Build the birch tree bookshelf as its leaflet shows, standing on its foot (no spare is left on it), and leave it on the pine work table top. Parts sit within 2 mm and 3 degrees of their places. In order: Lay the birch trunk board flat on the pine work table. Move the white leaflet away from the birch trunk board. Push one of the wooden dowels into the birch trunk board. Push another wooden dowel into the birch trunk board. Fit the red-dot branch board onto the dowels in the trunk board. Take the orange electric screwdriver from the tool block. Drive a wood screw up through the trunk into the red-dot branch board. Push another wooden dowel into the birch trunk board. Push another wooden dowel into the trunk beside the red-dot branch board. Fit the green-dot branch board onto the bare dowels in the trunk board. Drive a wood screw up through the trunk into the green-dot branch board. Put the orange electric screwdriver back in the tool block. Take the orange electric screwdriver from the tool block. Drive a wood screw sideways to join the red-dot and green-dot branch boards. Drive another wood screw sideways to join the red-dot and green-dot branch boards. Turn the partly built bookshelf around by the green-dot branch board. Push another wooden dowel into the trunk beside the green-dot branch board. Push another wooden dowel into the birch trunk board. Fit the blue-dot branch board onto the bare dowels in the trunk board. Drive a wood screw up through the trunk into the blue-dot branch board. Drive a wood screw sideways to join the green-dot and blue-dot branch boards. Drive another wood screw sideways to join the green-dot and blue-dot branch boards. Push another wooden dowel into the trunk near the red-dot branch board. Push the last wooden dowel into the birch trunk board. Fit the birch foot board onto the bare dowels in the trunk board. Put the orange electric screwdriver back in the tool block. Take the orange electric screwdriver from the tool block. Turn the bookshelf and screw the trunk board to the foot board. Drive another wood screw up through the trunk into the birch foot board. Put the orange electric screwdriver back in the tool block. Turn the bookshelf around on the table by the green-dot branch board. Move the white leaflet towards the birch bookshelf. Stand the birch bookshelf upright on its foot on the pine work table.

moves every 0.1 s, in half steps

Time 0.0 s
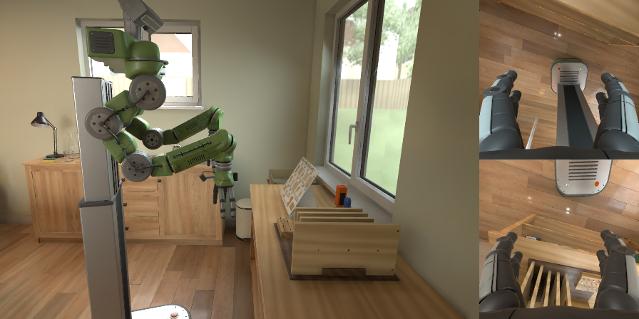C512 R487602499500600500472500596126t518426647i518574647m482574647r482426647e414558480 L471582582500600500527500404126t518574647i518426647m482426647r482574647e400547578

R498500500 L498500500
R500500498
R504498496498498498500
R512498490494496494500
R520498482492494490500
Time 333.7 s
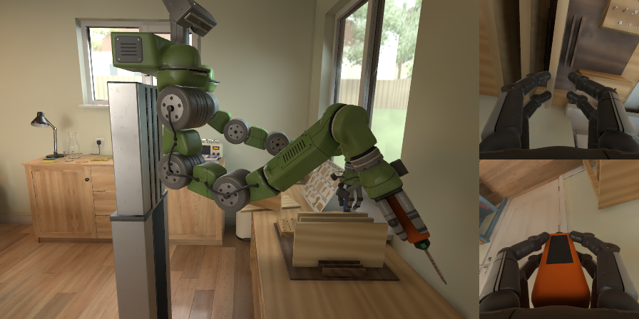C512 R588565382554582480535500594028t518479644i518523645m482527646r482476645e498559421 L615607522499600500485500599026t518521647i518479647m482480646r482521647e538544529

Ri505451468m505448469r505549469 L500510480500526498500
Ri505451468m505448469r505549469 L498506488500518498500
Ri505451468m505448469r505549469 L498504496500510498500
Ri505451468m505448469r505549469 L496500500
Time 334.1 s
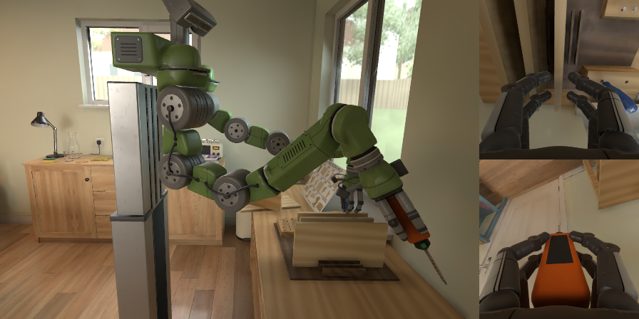C512 R588565382554582480535500594028t518479644i518523645m482527646r482476645e498559421 L616609518500600500499500600026t518521647i518479647m482480646r482521647e539543528

Ri505451468m505448469r505549469
Ri505451468m505448469r505549469
Ri505451468m505448469r505549469
Ri505451468m505448469r505549469
Ri505451468m505448469r505549469 L496500502
Ri505451468m505448469r505549469 L496506502
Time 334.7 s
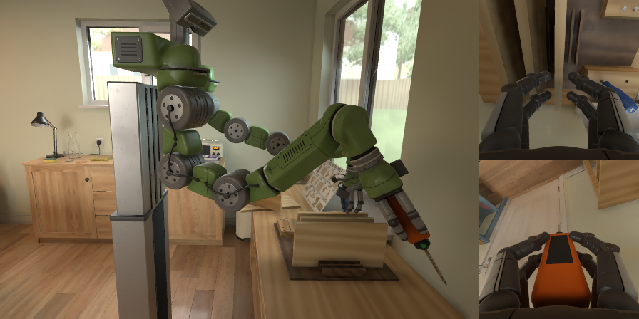C512 R588565382554582480535500594028t518479644i518523645m482527646r482476645e498559421 L616609518500600500499500600026t518521647i518479647m482480646r482521647e539543528

Ri505451468m505448469r505549469 L498510502
Ri505451468m505448469r505549469 L498514502
Ri505451468m505448469r505549469 L498516502
Ri505451468m505448469r505549469 L496518502
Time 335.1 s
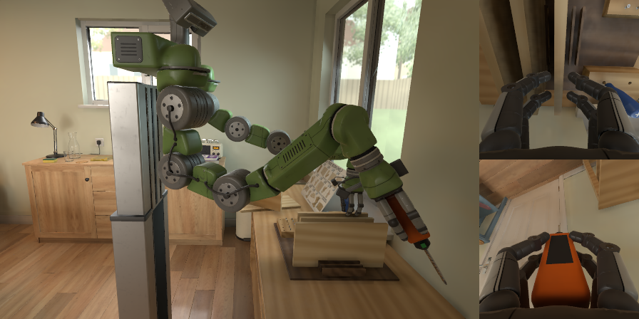C512 R588565382554582480535500594028t518479644i518523645m482527646r482476645e498559421 L616612518500600500499500600026t518521647i518479647m482480646r482521647e540542528

Ri505451468m505448469r505549469 L496516502
Ri505451468m505448469r505549469 L494514502
Ri505451468m505448469r505549469 L494510502
Ri505451468m505448469r505549469 L496506502
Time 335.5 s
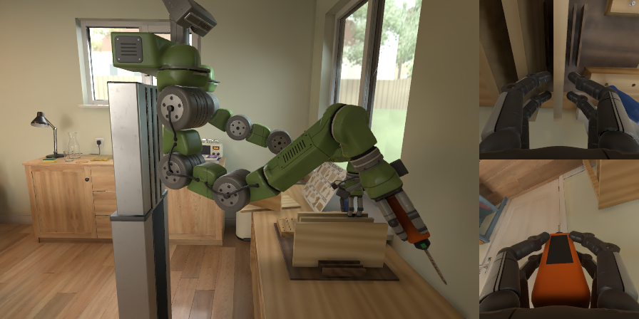C512 R588565382554582480535500594028t518479644i518523645m482527646r482476645e498559421 L617616518500600500499500600026t518521647i518479647m482480646r482521647e540542527

Ri505451468m505448469r505549469
Ri505451468m505448469r505549469 L494500502
Ri505451468m505448469r505549469 Lt500498500i500501500m500501500r500499500
Ri505451468m505448469r505549469 Lt500494500i500505500m500504500r500495500
